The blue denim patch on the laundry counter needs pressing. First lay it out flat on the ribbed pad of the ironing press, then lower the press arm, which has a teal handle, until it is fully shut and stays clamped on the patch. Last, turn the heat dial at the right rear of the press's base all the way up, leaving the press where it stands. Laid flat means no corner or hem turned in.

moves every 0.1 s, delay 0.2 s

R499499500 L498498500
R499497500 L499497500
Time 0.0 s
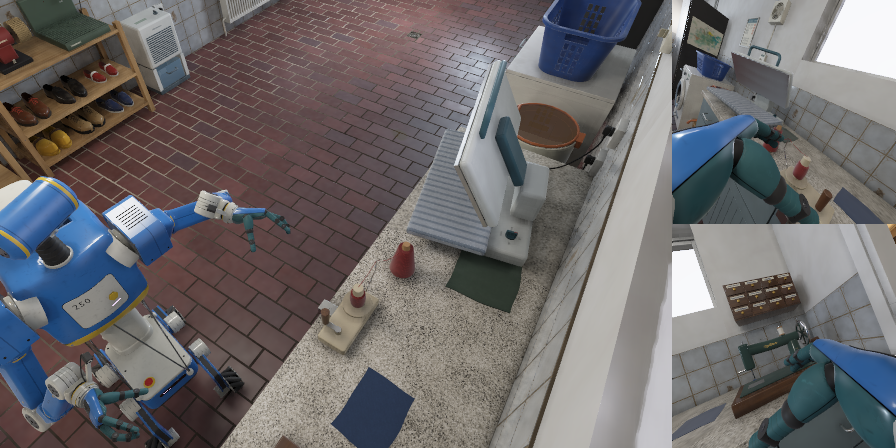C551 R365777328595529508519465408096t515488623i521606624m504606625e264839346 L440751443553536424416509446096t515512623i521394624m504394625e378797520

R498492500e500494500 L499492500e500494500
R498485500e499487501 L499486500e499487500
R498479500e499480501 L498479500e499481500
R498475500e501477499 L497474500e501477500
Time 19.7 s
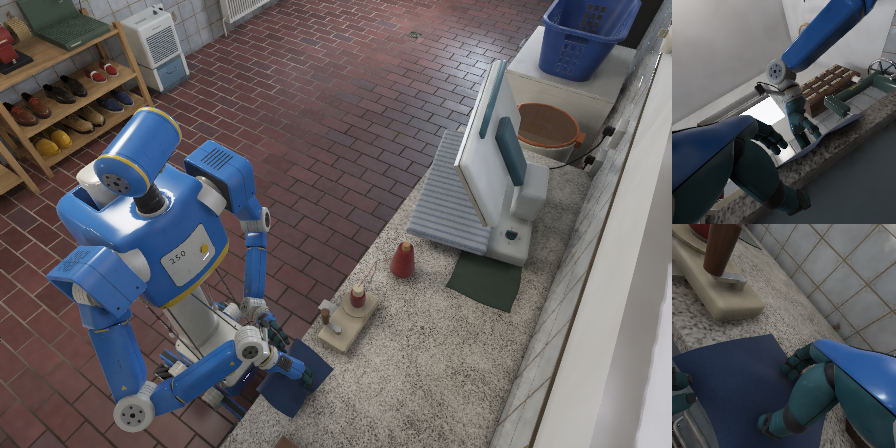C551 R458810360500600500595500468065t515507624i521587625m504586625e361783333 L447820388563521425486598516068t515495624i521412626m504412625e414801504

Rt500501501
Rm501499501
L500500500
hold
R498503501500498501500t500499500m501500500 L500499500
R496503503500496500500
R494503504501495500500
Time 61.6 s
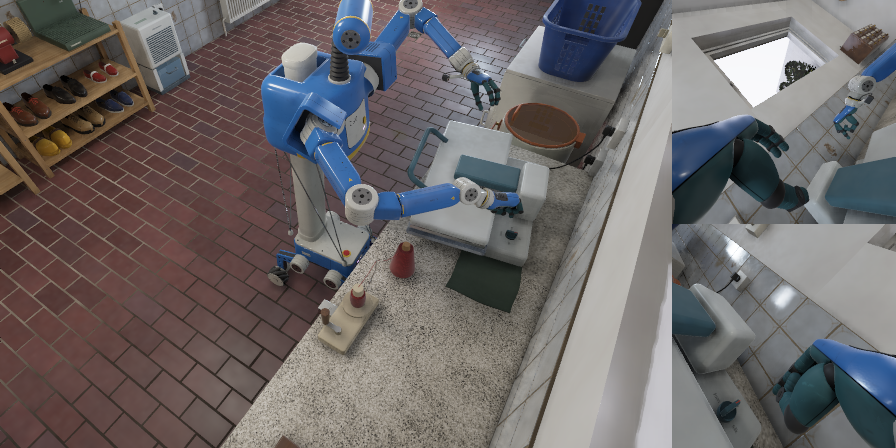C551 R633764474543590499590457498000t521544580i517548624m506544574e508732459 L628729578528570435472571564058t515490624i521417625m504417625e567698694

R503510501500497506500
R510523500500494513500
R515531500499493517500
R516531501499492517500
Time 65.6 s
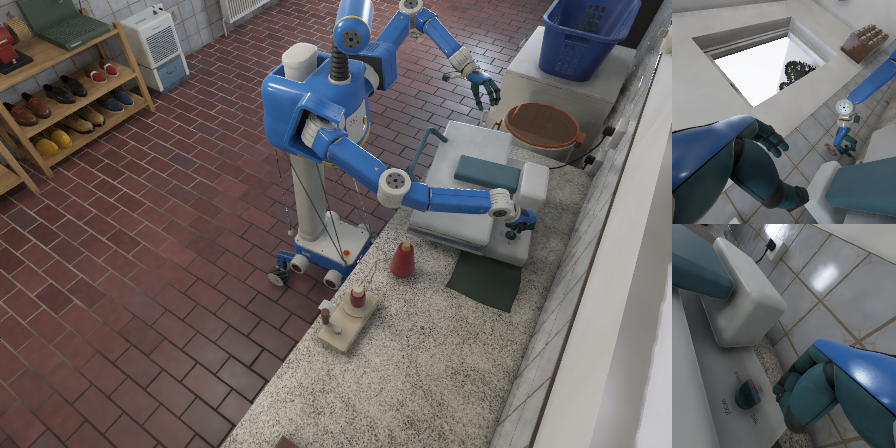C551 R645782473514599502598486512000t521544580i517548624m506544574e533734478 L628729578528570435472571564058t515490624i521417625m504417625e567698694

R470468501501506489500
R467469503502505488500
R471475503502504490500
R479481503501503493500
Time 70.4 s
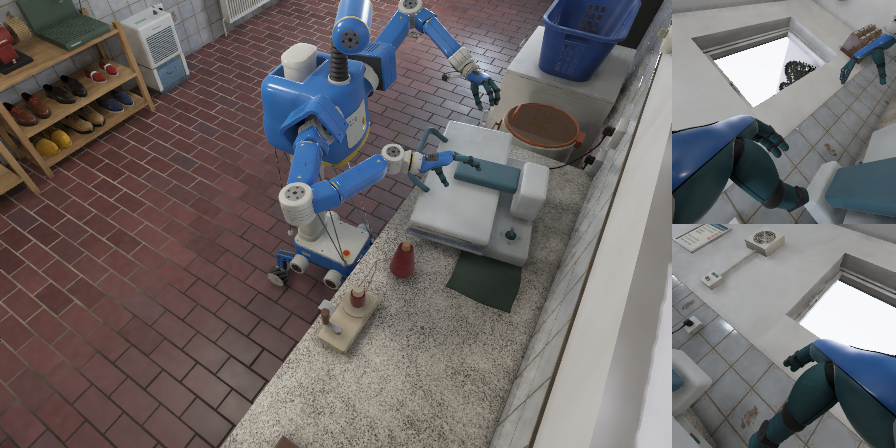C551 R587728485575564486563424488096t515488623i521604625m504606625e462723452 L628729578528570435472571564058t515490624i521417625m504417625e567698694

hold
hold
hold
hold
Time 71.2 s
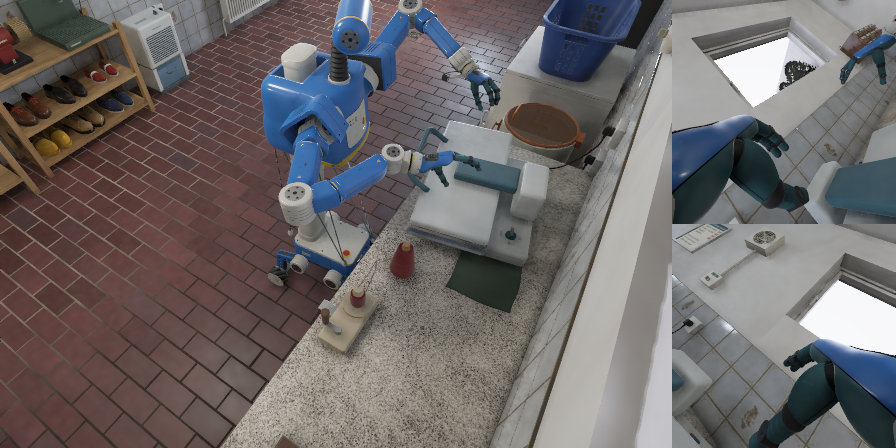C551 R587728485575564486563424488096t515488623i521604625m504606625e462723452 L628729578528570435472571564058t515490624i521417625m504417625e567698694

hold
hold
hold
hold
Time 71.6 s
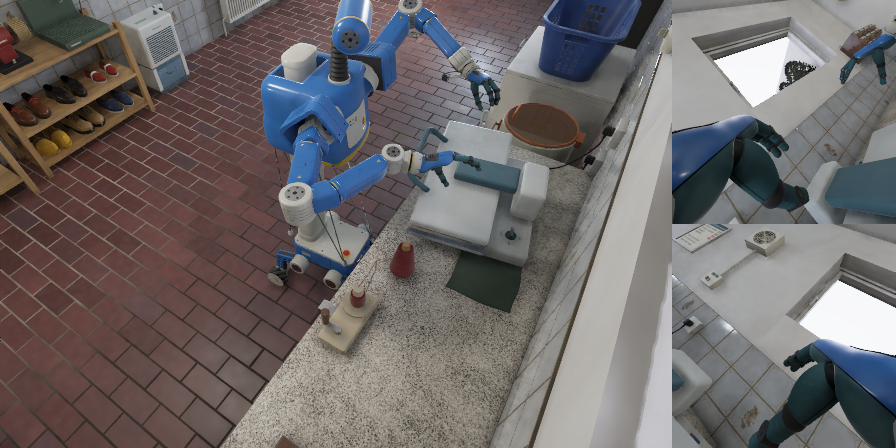C551 R587728485575564486563424488096t515488623i521604625m504606625e462723452 L628729578528570435472571564058t515490624i521417625m504417625e567698694

hold
hold
hold
hold
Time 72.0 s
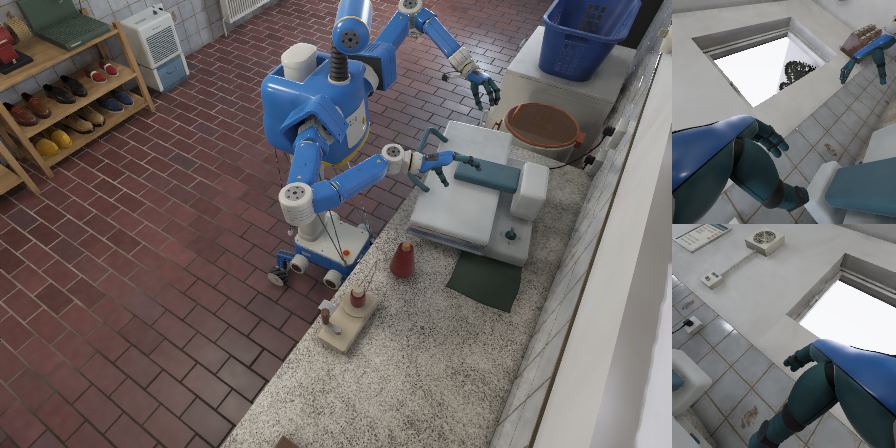C551 R587728485575564486563424488096t515488623i521604625m504606625e462723452 L628729578528570435472571564058t515490624i521417625m504417625e567698694

hold
hold
hold
hold
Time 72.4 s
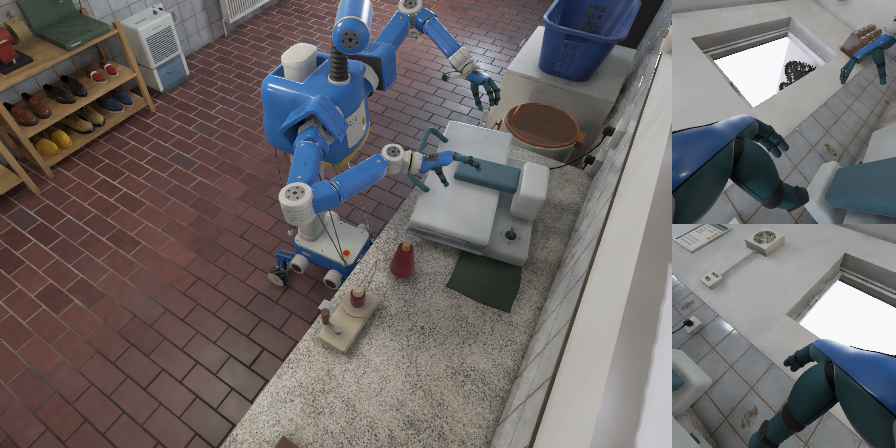C551 R587728485575564486563424488096t515488623i521604625m504606625e462723452 L628729578528570435472571564058t515490624i521417625m504417625e567698694

hold
hold
hold
hold
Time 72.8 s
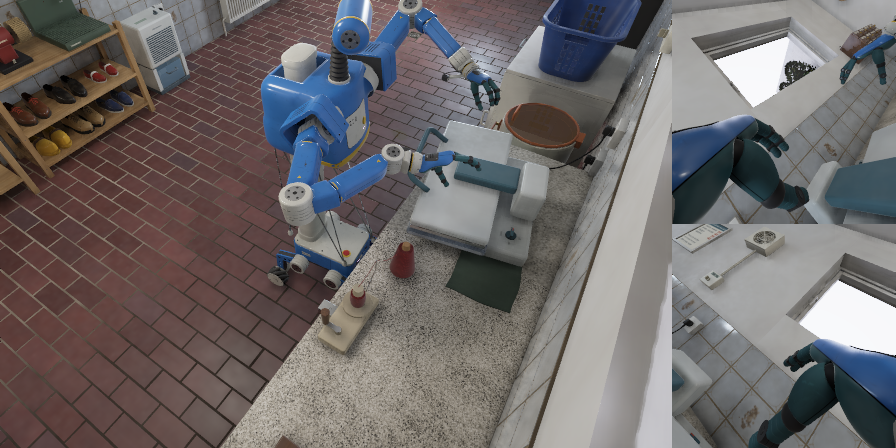C551 R587728485575564486563424488096t515488623i521604625m504606625e462723452 L628729578528570435472571564058t515490624i521417625m504417625e567698694

hold
hold
hold
hold
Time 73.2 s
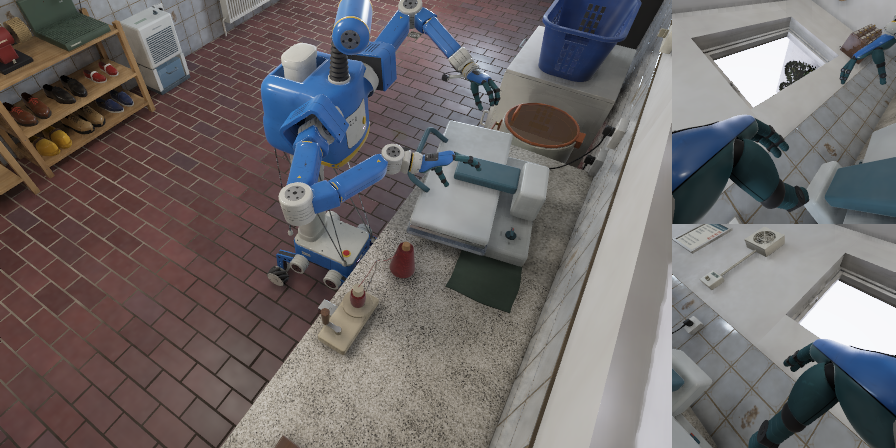C551 R587728485575564486563424488096t515488623i521604625m504606625e462723452 L628729578528570435472571564058t515490624i521417625m504417625e567698694

hold
hold
hold
hold
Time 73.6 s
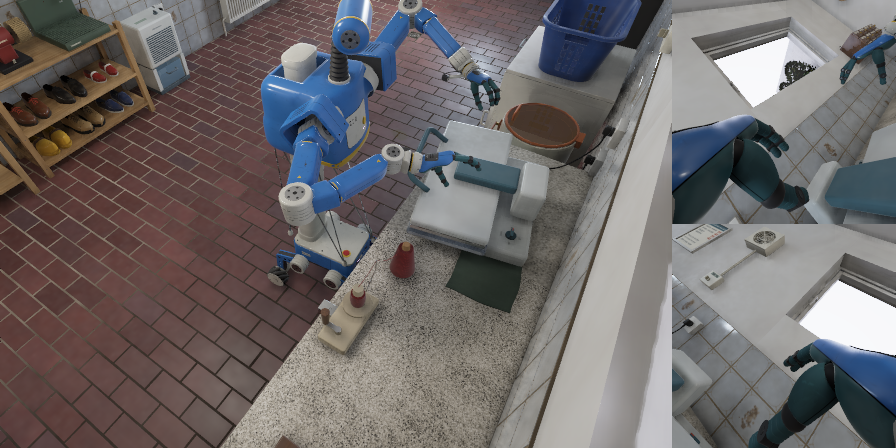C551 R587728485575564486563424488096t515488623i521604625m504606625e462723452 L628729578528570435472571564058t515490624i521417625m504417625e567698694

hold
hold
hold
hold
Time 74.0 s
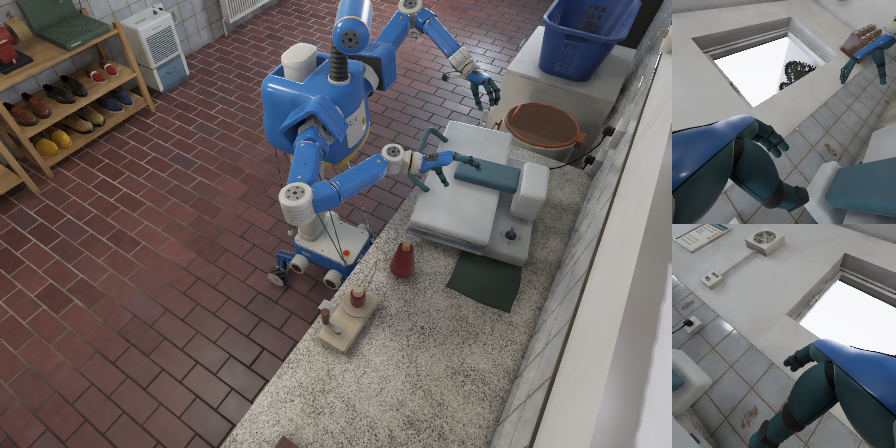C551 R587728485575564486563424488096t515488623i521604625m504606625e462723452 L628729578528570435472571564058t515490624i521417625m504417625e567698694

hold
hold
hold
hold
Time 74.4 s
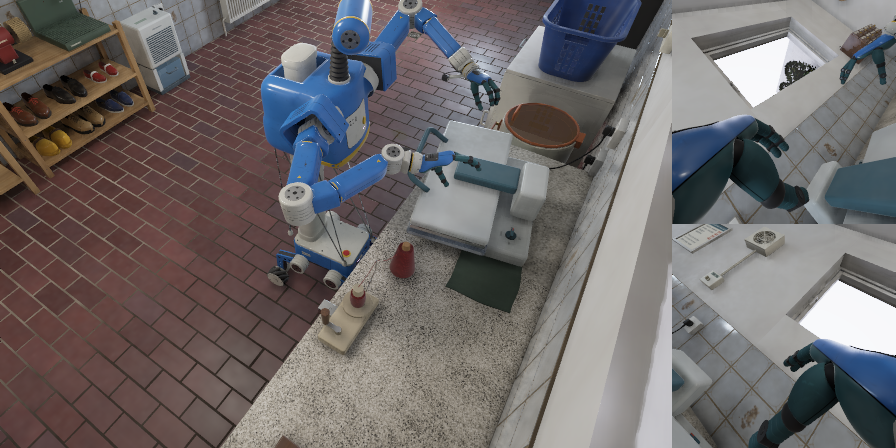C551 R587728485575564486563424488096t515488623i521604625m504606625e462723452 L628729578528570435472571564058t515490624i521417625m504417625e567698694

hold
hold
hold
hold
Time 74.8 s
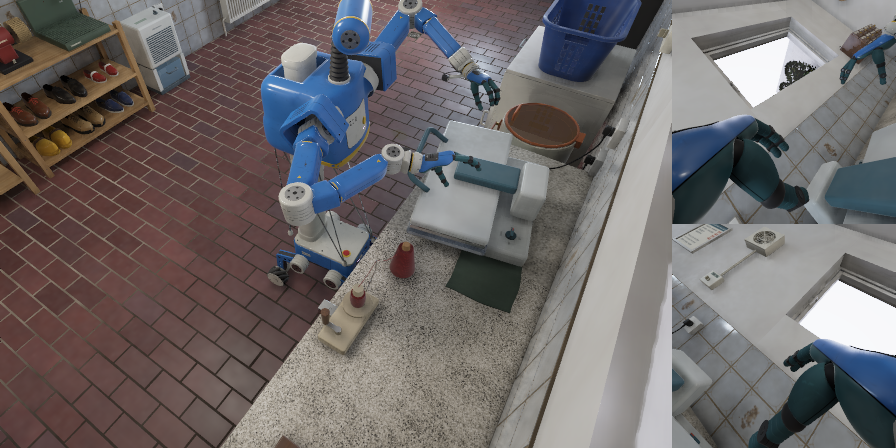C551 R587728485575564486563424488096t515488623i521604625m504606625e462723452 L628729578528570435472571564058t515490624i521417625m504417625e567698694

hold
hold
hold
hold
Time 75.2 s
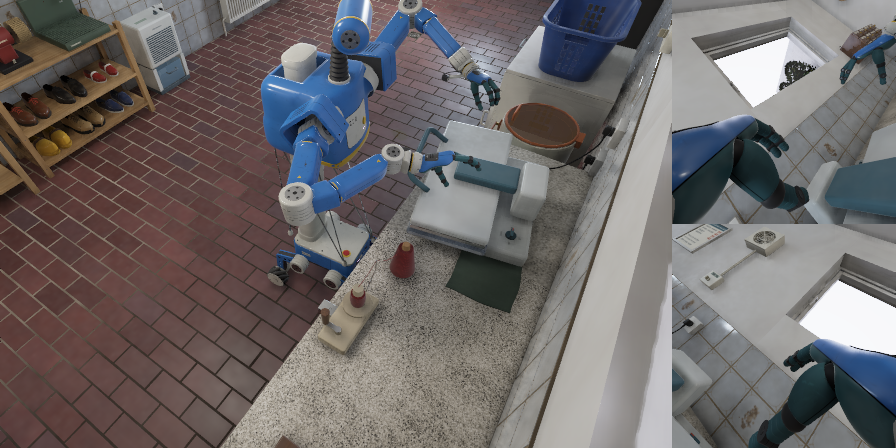C551 R587728485575564486563424488096t515488623i521604625m504606625e462723452 L628729578528570435472571564058t515490624i521417625m504417625e567698694

hold
hold
hold
hold
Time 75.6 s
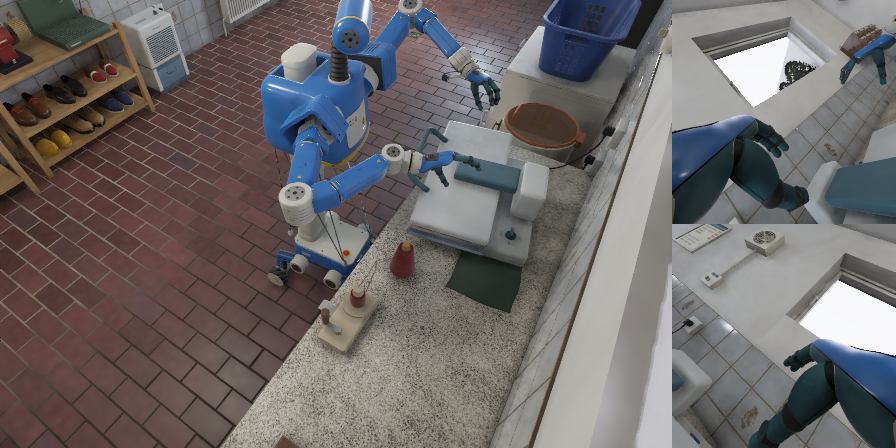C551 R587728485575564486563424488096t515488623i521604625m504606625e462723452 L628729578528570435472571564058t515490624i521417625m504417625e567698694

hold
hold
hold
hold
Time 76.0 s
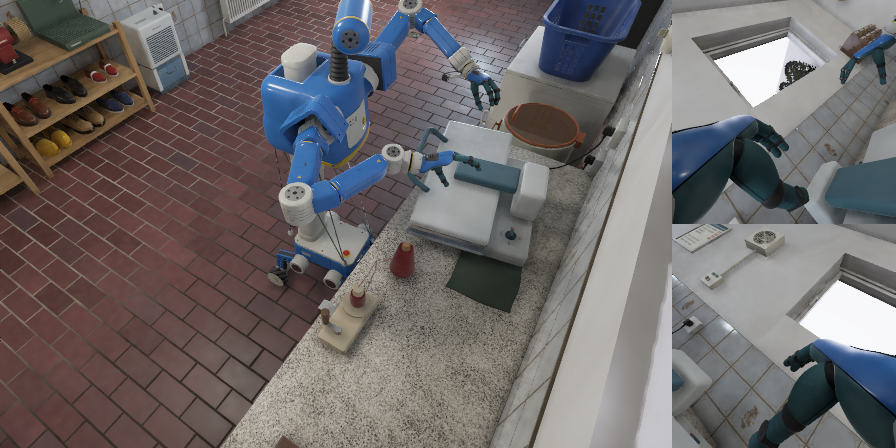C551 R587728485575564486563424488096t515488623i521604625m504606625e462723452 L628729578528570435472571564058t515490624i521417625m504417625e567698694

hold
hold
hold
hold
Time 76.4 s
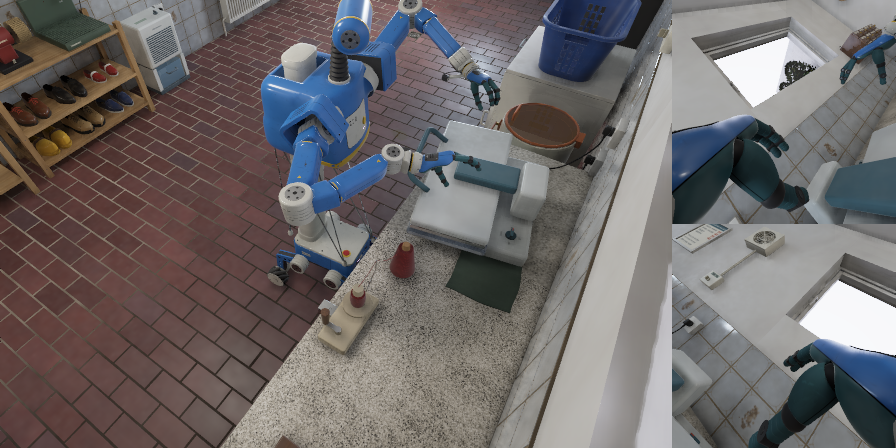C551 R587728485575564486563424488096t515488623i521604625m504606625e462723452 L628729578528570435472571564058t515490624i521417625m504417625e567698694

hold
hold
hold
hold
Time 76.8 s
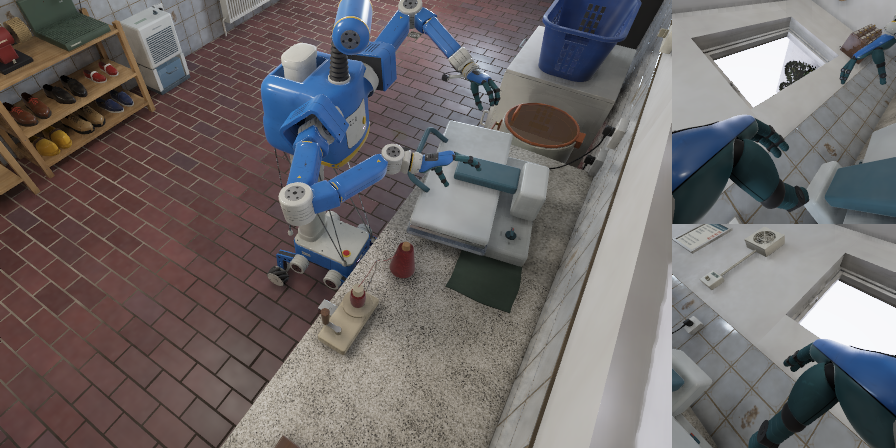C551 R587728485575564486563424488096t515488623i521604625m504606625e462723452 L628729578528570435472571564058t515490624i521417625m504417625e567698694

hold
hold
hold
hold
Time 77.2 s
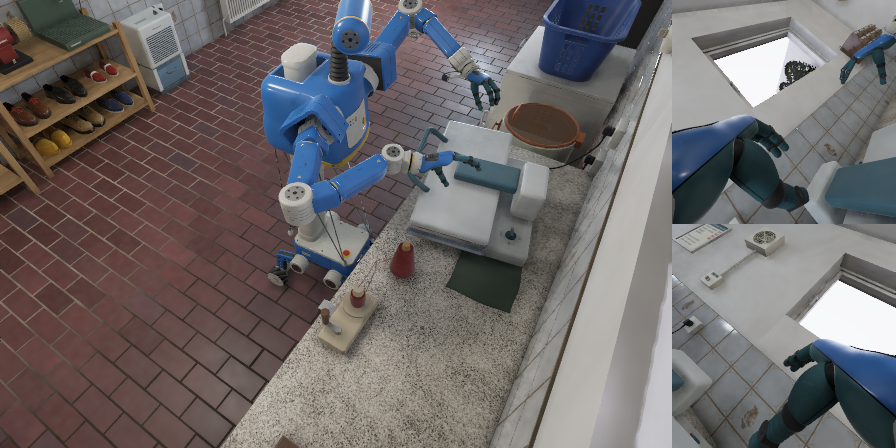C551 R587728485575564486563424488096t515488623i521604625m504606625e462723452 L628729578528570435472571564058t515490624i521417625m504417625e567698694

hold
hold
hold
hold
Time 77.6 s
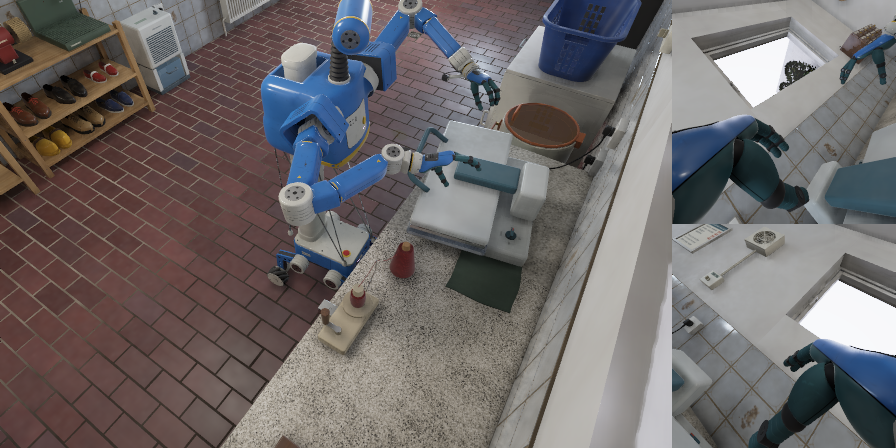C551 R587728485575564486563424488096t515488623i521604625m504606625e462723452 L628729578528570435472571564058t515490624i521417625m504417625e567698694

hold
hold
hold
hold
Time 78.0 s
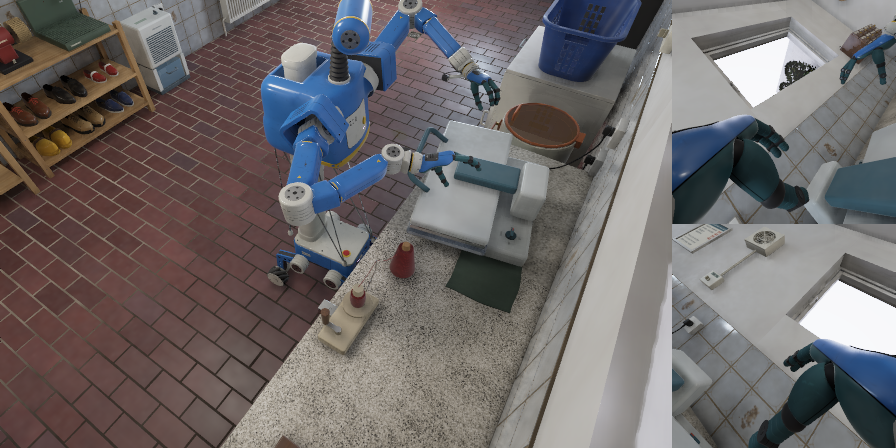C551 R587728485575564486563424488096t515488623i521604625m504606625e462723452 L628729578528570435472571564058t515490624i521417625m504417625e567698694

hold
hold
hold
hold
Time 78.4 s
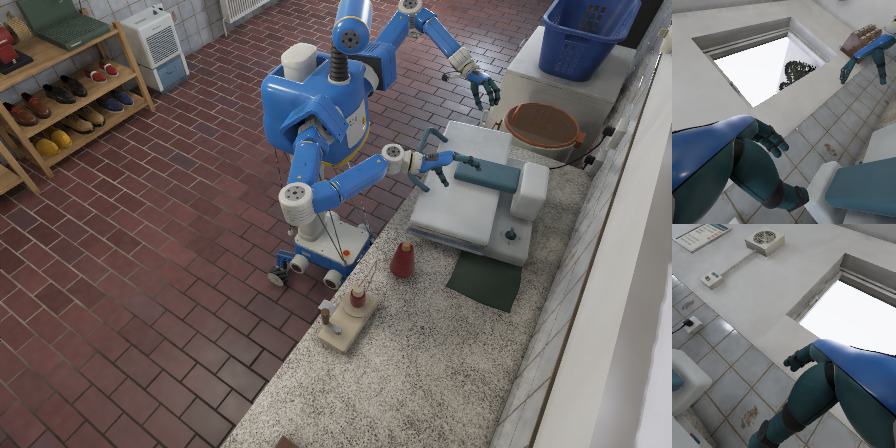C551 R587728485575564486563424488096t515488623i521604625m504606625e462723452 L628729578528570435472571564058t515490624i521417625m504417625e567698694

hold
hold
hold
hold
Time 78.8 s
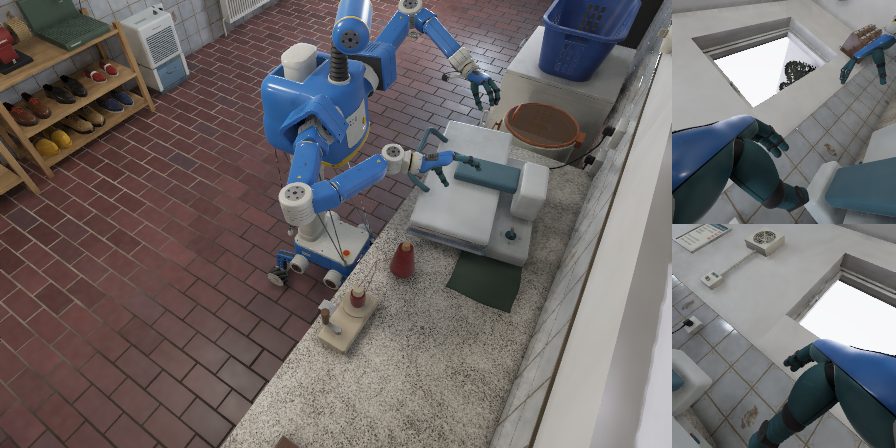C551 R587728485575564486563424488096t515488623i521604625m504606625e462723452 L628729578528570435472571564058t515490624i521417625m504417625e567698694

hold
hold
hold
hold
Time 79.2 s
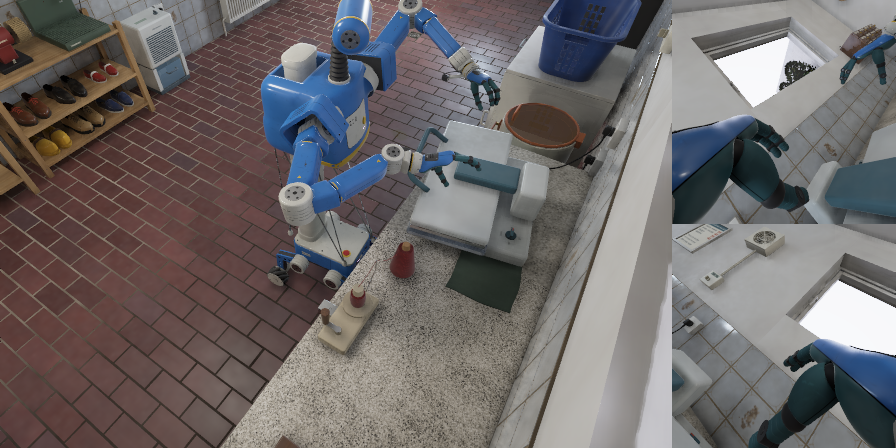C551 R587728485575564486563424488096t515488623i521604625m504606625e462723452 L628729578528570435472571564058t515490624i521417625m504417625e567698694

hold
hold
hold
hold
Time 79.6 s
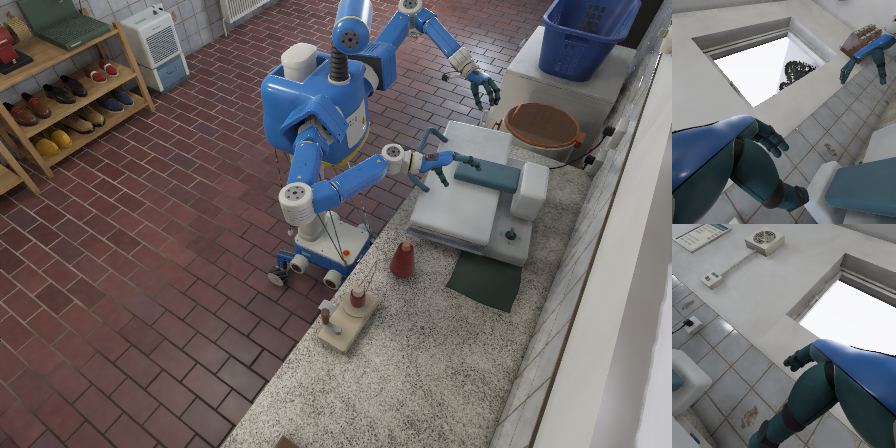C551 R587728485575564486563424488096t515488623i521604625m504606625e462723452 L628729578528570435472571564058t515490624i521417625m504417625e567698694

hold
hold
hold
hold
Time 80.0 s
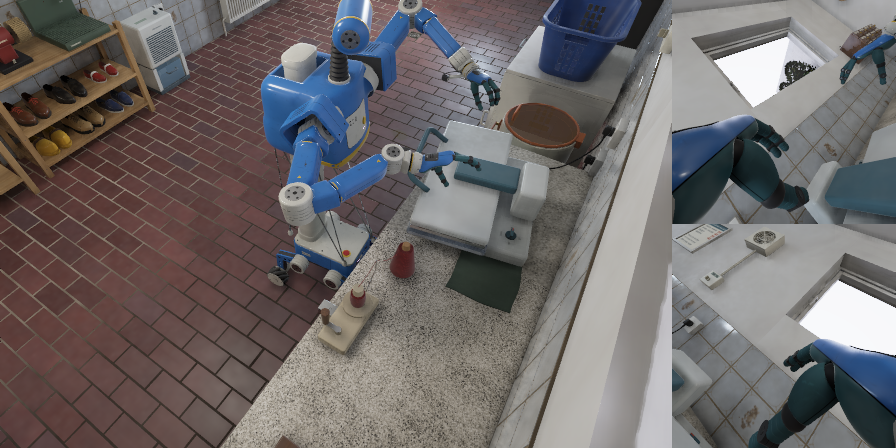C551 R587728485575564486563424488096t515488623i521604625m504606625e462723452 L628729578528570435472571564058t515490624i521417625m504417625e567698694

done
